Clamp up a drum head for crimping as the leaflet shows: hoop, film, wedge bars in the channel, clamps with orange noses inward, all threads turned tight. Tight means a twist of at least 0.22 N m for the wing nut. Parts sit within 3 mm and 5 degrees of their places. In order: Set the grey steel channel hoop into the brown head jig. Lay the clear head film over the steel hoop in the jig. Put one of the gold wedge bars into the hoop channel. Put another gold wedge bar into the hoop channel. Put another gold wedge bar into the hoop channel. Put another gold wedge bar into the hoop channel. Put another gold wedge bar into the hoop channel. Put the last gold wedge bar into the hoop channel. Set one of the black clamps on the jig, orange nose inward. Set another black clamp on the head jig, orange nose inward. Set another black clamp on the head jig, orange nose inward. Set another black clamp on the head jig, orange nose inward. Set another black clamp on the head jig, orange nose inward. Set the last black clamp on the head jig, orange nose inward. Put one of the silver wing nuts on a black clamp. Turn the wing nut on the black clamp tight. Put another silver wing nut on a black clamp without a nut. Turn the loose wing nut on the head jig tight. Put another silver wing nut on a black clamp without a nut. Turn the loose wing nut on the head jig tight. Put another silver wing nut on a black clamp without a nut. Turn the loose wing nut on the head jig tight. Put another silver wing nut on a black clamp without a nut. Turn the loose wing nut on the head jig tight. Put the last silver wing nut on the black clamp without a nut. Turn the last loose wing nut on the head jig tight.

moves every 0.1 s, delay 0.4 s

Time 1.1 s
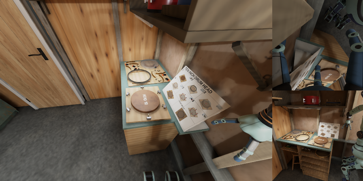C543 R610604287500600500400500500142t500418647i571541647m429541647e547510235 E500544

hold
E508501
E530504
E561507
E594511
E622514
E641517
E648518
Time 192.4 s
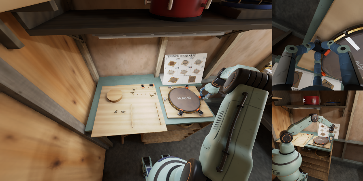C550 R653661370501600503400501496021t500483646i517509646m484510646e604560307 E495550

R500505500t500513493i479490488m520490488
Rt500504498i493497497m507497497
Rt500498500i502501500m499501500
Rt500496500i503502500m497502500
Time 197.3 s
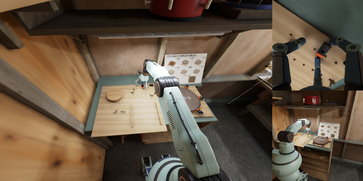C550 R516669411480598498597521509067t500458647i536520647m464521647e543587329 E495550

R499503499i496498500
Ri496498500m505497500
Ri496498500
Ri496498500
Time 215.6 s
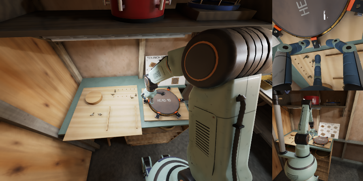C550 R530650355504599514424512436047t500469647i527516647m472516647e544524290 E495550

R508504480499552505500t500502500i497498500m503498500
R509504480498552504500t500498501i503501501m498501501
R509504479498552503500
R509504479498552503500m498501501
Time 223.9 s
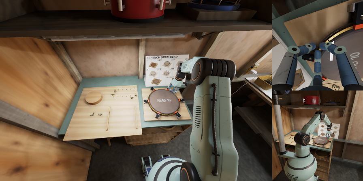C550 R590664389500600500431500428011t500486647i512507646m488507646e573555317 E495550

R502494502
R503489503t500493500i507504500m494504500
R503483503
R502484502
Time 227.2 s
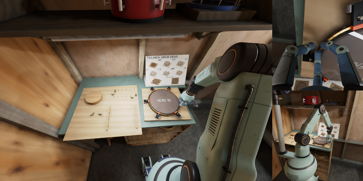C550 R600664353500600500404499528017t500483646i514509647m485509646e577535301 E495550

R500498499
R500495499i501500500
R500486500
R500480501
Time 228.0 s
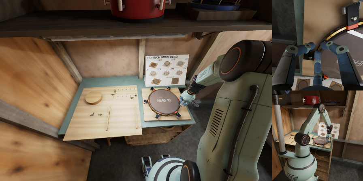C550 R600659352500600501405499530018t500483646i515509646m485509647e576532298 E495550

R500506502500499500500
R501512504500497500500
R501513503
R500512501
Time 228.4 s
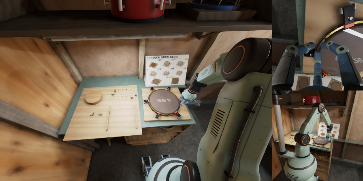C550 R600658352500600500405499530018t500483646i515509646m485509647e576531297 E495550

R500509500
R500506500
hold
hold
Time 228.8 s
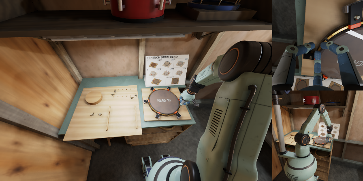C550 R600662353499600500404499528018t500483646i515509646m485509647e577534300 E495550

R499501497499502500500
R499501496499503500500
R499501497
hold
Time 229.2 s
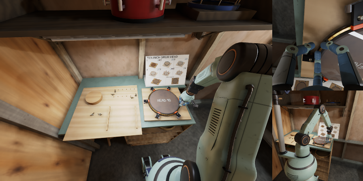C550 R600664353500600501404499528018t500483646i515509646m485509646e577535301 E495550

R500498499
R500495500
R500486500
R500480500
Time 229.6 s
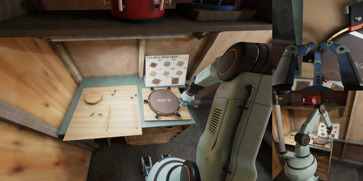C550 R600664352500600500405500530018t500483646i515509646m485508646e577535301 E495550

R500486500
hold
hold
R500500500
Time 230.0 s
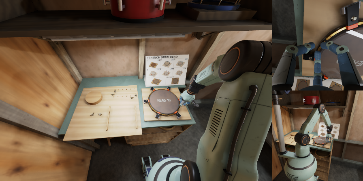C550 R600660352500600500405500530018t500483646i515509646m485509647e577533299 E495550

R500501500
R501506502500499500500
R501511504500498500500
R500513503500498500500
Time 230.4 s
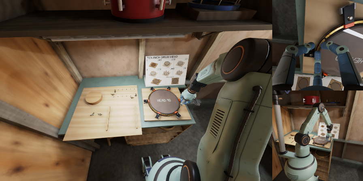C550 R600658352500600500405500530018t500483646i515509646m485509647e576532298 E495550

R500512500
R500508499
R500505500
R500503500
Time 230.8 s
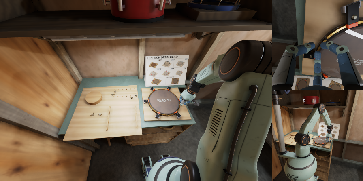C550 R600662353500600500404500528018t500483646i515509646m485509647e577534300 E495550

hold
hold
hold
R500501499500501500500
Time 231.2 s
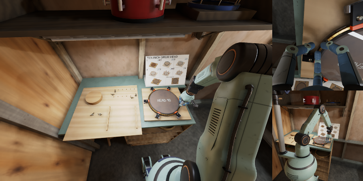C550 R600664353500600500404500528018t500483646i515509646m485509646e577535301 E495550

R499501497500502499500
R499501497500502499500
R500500499500501500500
R500498500
R500495500
R500486500
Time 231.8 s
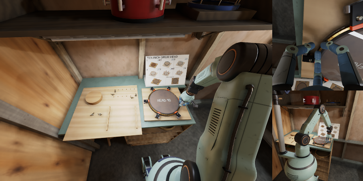C550 R600664352500600500405500530018t500483646i515508646m485509646e577535301 E495550

R500480500
R500486500
hold
hold
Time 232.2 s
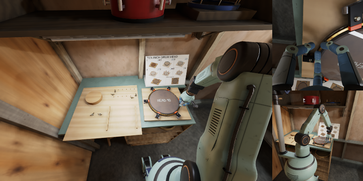C550 R600663352500600500405500530018t500483646i515509646m485509647e577534300 E495550

hold
R498490501500499500500
R493481502500496500500
R475484505500488500500
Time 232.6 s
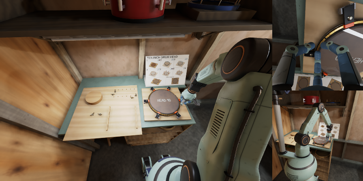C550 R600657352500600500405500530018t500483646i515509646m485509647e576531298 E495550

R456493509500480500500t500495500i504502500m496502500
R446499512500475500500
R443503513500473501500i504502500
R442504513500472501500
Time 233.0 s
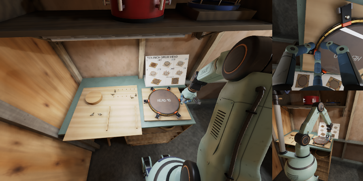C550 R599653352500600500404500528018t500483646i515509646m485509647e574529295 E495550

R443503513500473500500
R442502513500474500500
R442502512500474501500
R442502512500474501500
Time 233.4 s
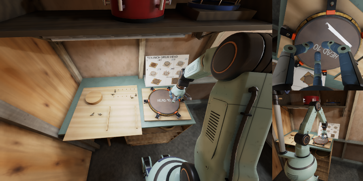C550 R577652357500600500400500493026t500479646i518510646m482511647e565528296 E495550

R442502513500474501500
R442502513500475501500
R443503513500476501500
R443505513500476501500
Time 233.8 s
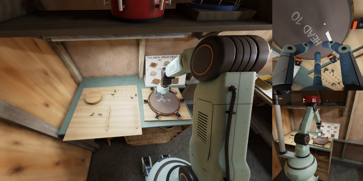C550 R551653362501600500412501453027t500478646i519511646m481511647e554531300 E495550

R443509513500477501500
R445512512500479501500
R450514511501481501500
R462512508501486501500
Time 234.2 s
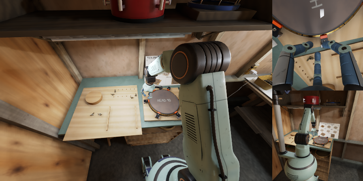C550 R525654368501600500436500423027t500478646i519511646m481511647e542536304 E495550

R476508505500491501500
R488504503
R497501501501499500500
hold
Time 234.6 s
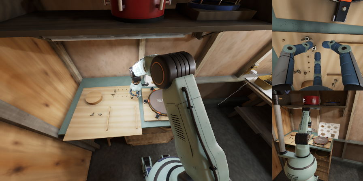C550 R501659373500600500464500407027t500478646i519511646m481511647e530546309 E495550

R500500500
R500503500
R500512500
R500522500500499500500
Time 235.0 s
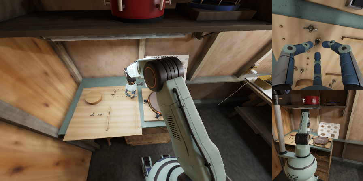C550 R494661374500600500472500404027t500478646i519511646m481511647e526550310 E495550

R500523500
R501519500
R501510500
hold
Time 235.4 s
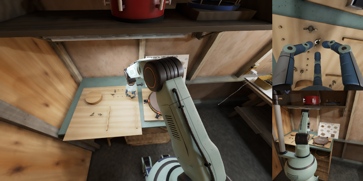C550 R494663375500600500472500404027t500478646i519511646m481511647e526551311 E495550

hold
Rt500505500i495498500m504498500
Rt500502500i499500500m501500500
Rt500504499i495497498m506497498
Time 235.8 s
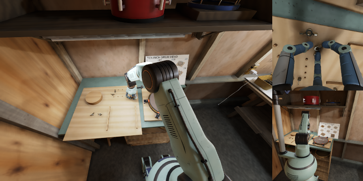C550 R494671375500600500473500404027t500478646i519511646m481511646e525555313 E495550

Rt500505498i493496497m507496497
hold
Rt500503499
hold
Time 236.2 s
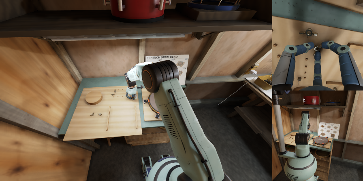C550 R494671375500600500473501404022t500481646i517510646m483510646e525555313 E495550

Rt500503499
Ri499499500m503497499
R500499500
R501489500
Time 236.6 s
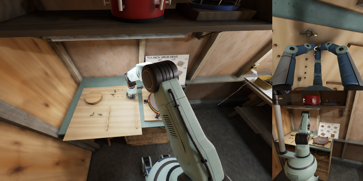C550 R494671375500600501473501404013t500484645i512507644m488508644e525555313 E495550

R506478500
R522470498500501501500i498498499
R538468496499502501500
R550472495499503500500
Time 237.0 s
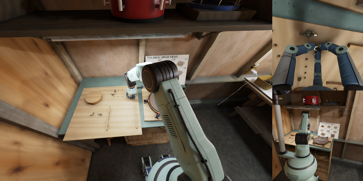C550 R494669374500600500473501404013t500484645i512507645m488508645e525554312 E495550

R556479494500503499500
R559487494500504499500
R560494493500505500500
R560499494500505500500
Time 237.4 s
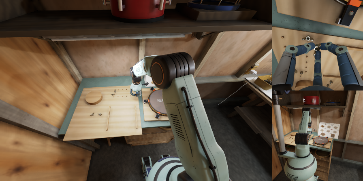C550 R509656373499600500470500405013t500484645i512507644m488507645e535542307 E495550

R561500494499505499500
R561500494499506499500
R561500493500507499500
R560500493500506499500t500504499m502496499
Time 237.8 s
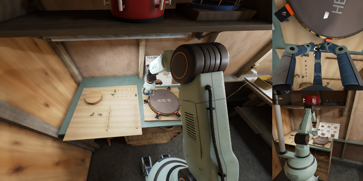C550 R532653371499600501465500406013t500484645i512506644m488507645e544536304 E495550

R561501493500506499500
R561502494500507499500
R560504494500507499500i498498499m503496498
R559506495500506500500
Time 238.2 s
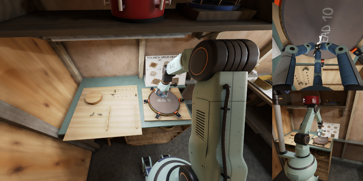C550 R560653368500600500456500410013t500484645i512506644m488507645e556533303 E495550

R554508495500505500500
R542506496500504499500
R527504497500503499500
R514502498
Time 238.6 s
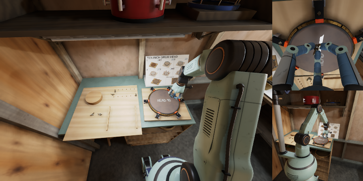C550 R587654365500600500447500415013t500484646i511506644m488507645e568534302 E495550

hold
hold
hold
hold
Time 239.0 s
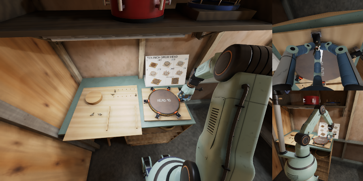C550 R603657364500600500443500418013t500484646i511506644m488507645e577537303 E495550

R499506501
R498512501500501500500
R498511501
R499507500500504500500
